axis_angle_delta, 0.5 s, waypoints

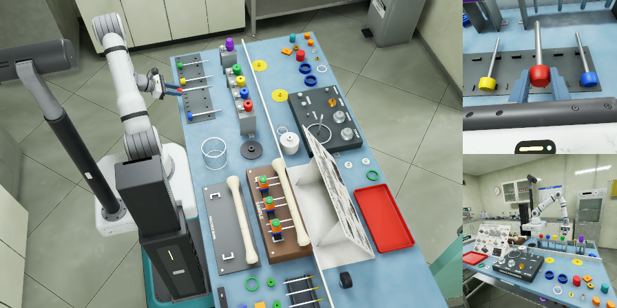R 509 -145 87, 2 -85 -52, -100 -3 0, 30. Base. Camera -826 -176 1466, 56 -8 -82, -21 -98 -5

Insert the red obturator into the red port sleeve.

position: -9.7 -7.7 15.2; rotation: 1.00 0.01 -0.02 30.2; gripper: 0.1
base: 0.0 0.0 0.0
